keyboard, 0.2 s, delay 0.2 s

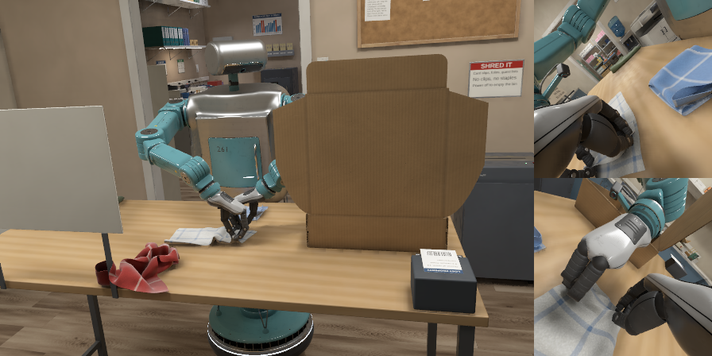R -129 508 1228, -3 100 1, 97 3 -24, 0, tips 17 42 122, 21 57 125, 4 56 124. L -110 515 1315, -17 98 3, 97 18 -15, 0, tips 16 -42 123, 21 -55 124, 4 -55 125. Base. Camera 536, -2 27 96, 100 7 0

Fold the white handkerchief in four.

L> d7 r1 s1 l3 z15 thumb 1 6 2 index -1 -4 1 middle 0 -4 1
